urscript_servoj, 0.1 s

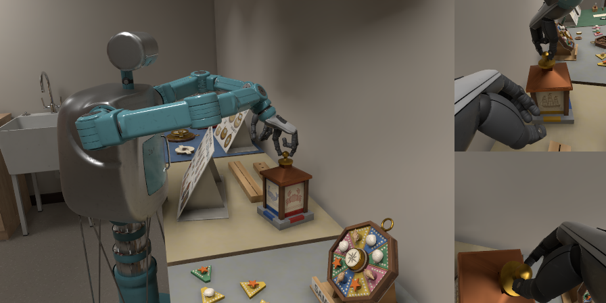R joints 107 -2 -96 69 -116 83 -95, 593 39 249, 0 0 -100, 98 -22 0, 13, tips 16 28 124, 15 67 125, 6 45 69. L joints 115 66 -110 103 124 -45 2, 486 223 252, -25 -43 -87, -87 50 0, 15, tips 15 -32 124, 21 -62 125, 4 -62 125. Torso joints 306. Base. Camera 566 -1136 648, -14 94 -32, 99 14 -4
servoj([1.8639, -0.0278, -1.6824, 1.1968, -2.0196, 1.4479, -1.6550]) # right
rq_move(221) # right
set_thumb([0.016, 0.028, 0.124]) # right
set_index([0.015, 0.067, 0.125]) # right
set_middle([0.006, 0.045, 0.069]) # right
servoj([2.0001, 1.1605, -1.9240, 1.7973, 2.1709, -0.7939, 0.0362]) # left
rq_move(215) # left
set_thumb([0.015, -0.032, 0.124]) # left
set_index([0.021, -0.062, 0.125]) # left
set_middle([0.004, -0.062, 0.125]) # left
set_torso([0.306])
set_base([0.000, 0.000, 0.0000])

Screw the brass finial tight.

rq_move(215) # right
set_thumb([0.008, 0.027, 0.124]) # right
set_index([0.022, 0.068, 0.125]) # right
set_middle([0.006, 0.045, 0.068]) # right
set_thumb([0.015, -0.031, 0.124]) # left
